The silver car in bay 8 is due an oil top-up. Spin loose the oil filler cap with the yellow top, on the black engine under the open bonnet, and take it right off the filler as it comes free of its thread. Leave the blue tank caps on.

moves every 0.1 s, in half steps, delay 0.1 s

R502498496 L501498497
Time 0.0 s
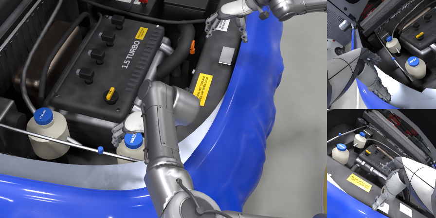C550 R558733525500600500404500529104t509490633i525612635m507613635r489613631e664711540 L489743424500600500596500471103t509510633i525388635m506387635r489387631e515678330

R486498496500502500500t501503501i500497501m500496500r500496500
R464502493500508500500t501507501i500493501m500493500r500493500
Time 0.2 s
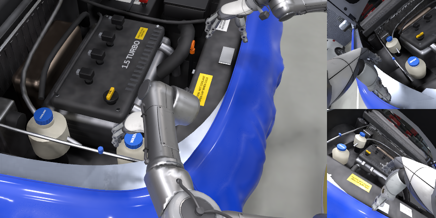C550 R558733524500600500404500529104t509490633i525612635m507613635r489613631e664711540 L489743424500600500596500471103t509510633i525388635m506387635r489387631e515678330

R443506493500512500500t502510500i500490500m500490500r500490500e450446505
R434510494501514502500t502511500i500490500m500489500r500489500e430488510
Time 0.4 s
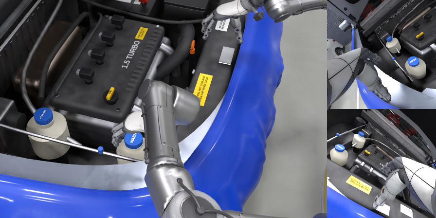C550 R551734524501600500406501533092t510497634i525605636m506606635r489606631e659704541 L489743424500600500596500471103t509510633i525388635m506387635r489387631e515678330

R425514494501516502500t502509499i500491499m500489500r500489500
R419520491501518502500t501504500i500496500m500495500r500495500
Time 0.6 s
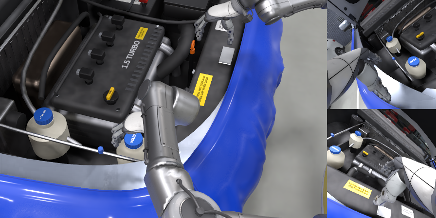C550 R546735524501600500407501537083t511502634i525600636m506601635r489601631e655704541 L489743424500600500596500471103t509510633i525388635m506387635r489387631e515678330

R411524489501518502500t501504500i500496500m500496500r500496500
R407528486501518502500t500505500 L502498496
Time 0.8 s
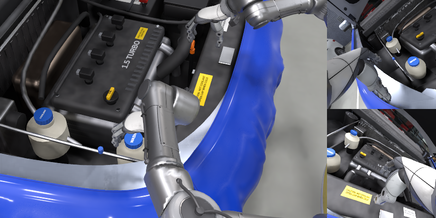C550 R537737523501600500410501543076t511505634i525597636m506597635r489597631e644710543 L489743425500600500596500471103t509510633i525388635m506387635r489387631e515679330

R403532484501520502500t501515500i500493500m500495500
R402536485501522502500t500501500i500501500m500499500
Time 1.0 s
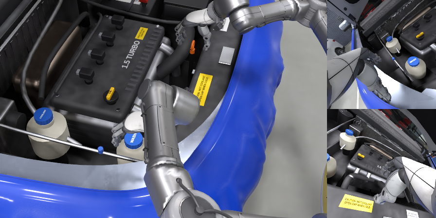C550 R528740523501600499413501549071t512508634i525595636m506595635r489595631e632717542 L489743425500600500596500471103t509510633i525388635m506387635r489387631e515678330

R402542485503522501500i500501500
R401546487503522501500t499493500i500502500
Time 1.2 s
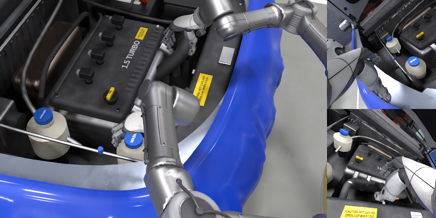C550 R517744521501600499417501556065t512513634i525594636m506593635r489595631e620723540 L489743424500600500596500471103t509510633i525388635m506387635r489387631e515678330

R401548487502522503500
R401548487502522503500
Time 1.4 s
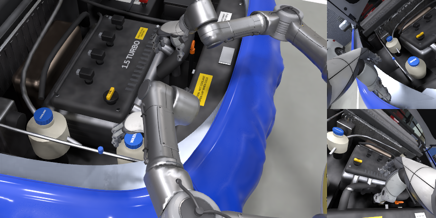C550 R507749521501600499421501562070t512508634i525595636m506594635r489595631e609727536 L489743424500600500596500471103t509510633i525388635m506387635r489387631e515678330

R403550486502522503500t500499500
R405550487503522501500
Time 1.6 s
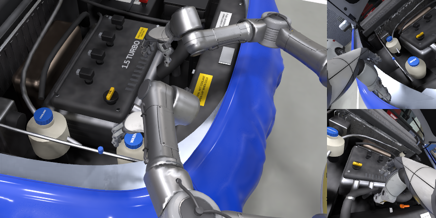C550 R497754520501600499426501568071t512508634i525595636m506594635r489595631e599731532 L489743424500600500596500471103t509510633i525388635m506387635r489387631e515678330

R410552487503522501500
R412550488502522503500e417514434
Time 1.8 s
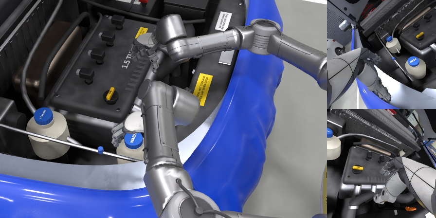C550 R487760519501600499432501573071t511507634i525595636m506595635r489595631e590733526 L489743424500600500596500471103t509510633i525388635m506387635r489387631e515678330

R415550488502520503500e424512431
R421548490504518502500e425504428
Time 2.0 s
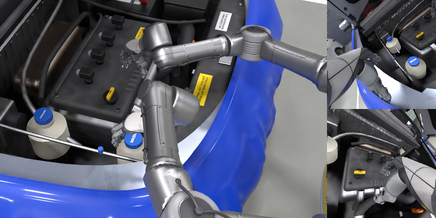C550 R476766518501600499439501579071t511507634i525595636m506595635r489595631e578735516 L489743424500600500596500471103t509510633i525388635m506387635r489387631e515678330

R427546489504518502500
R432542490502516503500
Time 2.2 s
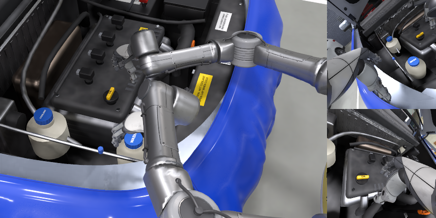C550 R470770517501600500443501582071t511507634i525595636m506595635r489595631e574735512 L489743424500600500596500471103t509510633i525388635m506387635r489387631e515678330

R440538491502514503500
R448536493502514503500
